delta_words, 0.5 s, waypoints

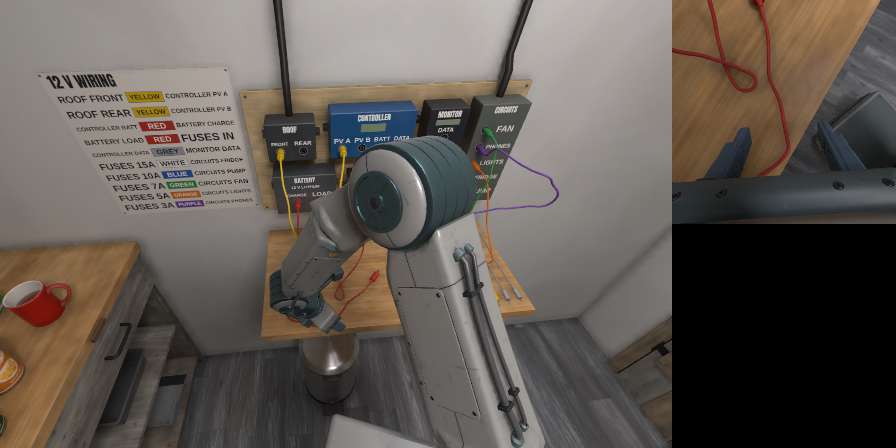R -15 681 396, 33 90 29, 66 0 -75, 70. Base. Head 15 43. Camera 1577, 0 68 73, 100 0 0

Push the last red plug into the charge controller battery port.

R right 34 up 75 away 17 ccw 6 close 30
